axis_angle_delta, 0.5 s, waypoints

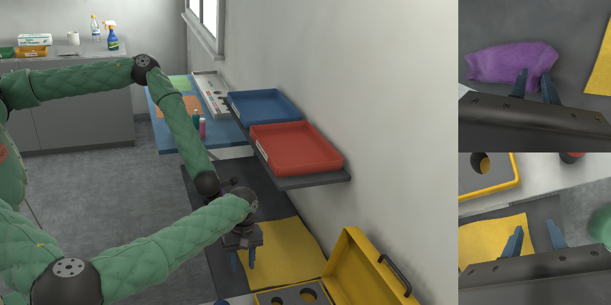R 814 -444 895, 0 -20 -98, -100 0 0, 44. L 838 -103 837, 35 40 -85, 0 -91 -43, 26. Base. Camera 542 -1168 1767, 24 81 -53, 96 -27 4

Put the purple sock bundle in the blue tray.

right position: 0.0 0.0 0.0
left position: 0.2 3.9 2.7; rotation: -0.78 0.61 0.14 18.4; gripper: 4.5
base: 0.0 0.0 0.0
